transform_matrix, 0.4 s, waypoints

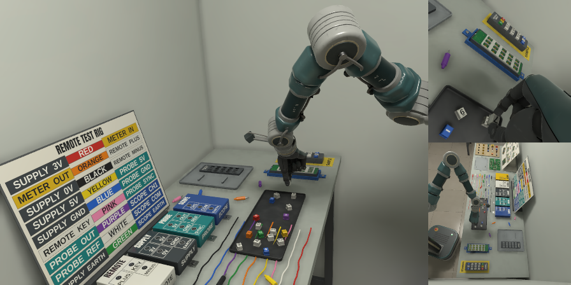R 146 -477 75, 1 2 -100, -97 -23 -1, 2, tips 15 35 124, 17 60 125, 7 44 67, -10 40 59, -21 39 54. Base. Camera 1039 26 561, -70 -64 -32, -64 76 -10
matrix: 0.234 -0.972 0.005 0.146 -0.972 -0.233 0.024 -0.477 -0.022 -0.011 -1.000 0.075; gripper: 0.002; thumb: 0.015 0.035 0.124; index: 0.017 0.060 0.125; middle: 0.007 0.044 0.067; ring: -0.010 0.040 0.059; little: -0.021 0.039 0.054
base: 0.000 0.000 0.000

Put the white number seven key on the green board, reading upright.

matrix: -0.378 -0.924 0.057 0.061 -0.922 0.381 0.069 -0.499 -0.086 -0.026 -0.996 0.091; gripper: 0.000; thumb: 0.016 0.045 0.120; index: 0.018 0.049 0.122; middle: 0.007 0.044 0.064; ring: -0.010 0.042 0.056; little: -0.021 0.041 0.052
base: 0.000 0.000 -0.001
